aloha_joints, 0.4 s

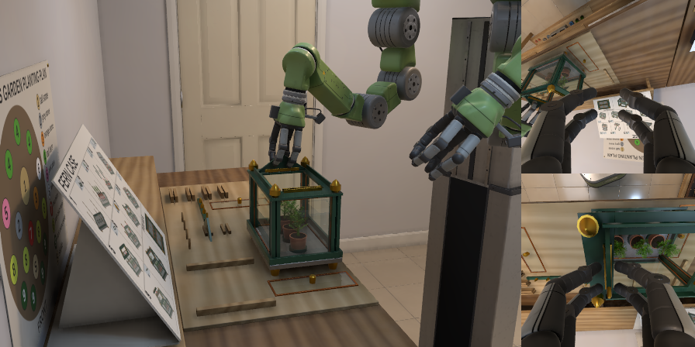R joints -12 -16 70 71 110 153 51, 505 -123 225, 20 -3 -98, 26 96 2, 17, tips 18 -16 146, 18 17 146, -18 16 146, -18 -16 146. L joints 41 -13 79 64 107 -151 -84, 500 353 325, 50 -41 -77, 64 77 0, 32, tips 19 24 146, 18 -24 146, -18 -24 146, -18 24 147. Torso joints 845. Base. Camera 1164 967 550, -46 -84 -27, -88 48 -1
[0.721, -0.219, 1.372, 1.109, 1.870, -2.642, -1.465, 0.25, 0.019, 0.024, 0.146, 0.018, -0.024, 0.146, -0.018, -0.024, 0.146, -0.018, 0.024, 0.147, -0.218, -0.274, 1.227, 1.247, 1.926, 2.679, 0.883, 0.14, 0.018, -0.016, 0.146, 0.018, 0.017, 0.146, -0.018, 0.016, 0.146, -0.018, -0.016, 0.146, 0.845, 0.000, 0.000, 0.000]

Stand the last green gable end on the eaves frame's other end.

[0.721, -0.219, 1.372, 1.109, 1.870, -2.642, -1.465, 0.25, 0.018, 0.024, 0.146, 0.018, -0.024, 0.147, -0.018, -0.024, 0.147, -0.018, 0.024, 0.147, -0.218, -0.278, 1.256, 1.229, 1.911, 2.696, 0.867, 0.18, 0.018, -0.019, 0.146, 0.018, 0.020, 0.146, -0.018, 0.019, 0.147, -0.018, -0.019, 0.146, 0.845, 0.000, 0.000, 0.000]
